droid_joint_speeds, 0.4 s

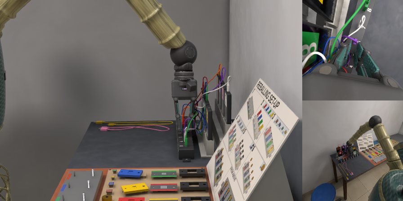R joints 136 15 -1 98 -33 -43 120, 756 -407 63, -6 -20 -98, -96 27 0, 18. Torso joints 563. Base. Camera 284 -1889 521, 23 94 -23, 97 -24 -3

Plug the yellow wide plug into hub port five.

[0.05, -0.01, 0.00, 0.02, 0.02, -0.03, -0.01, 0.84, 0.000, 0.000, 0.000, 0.000]
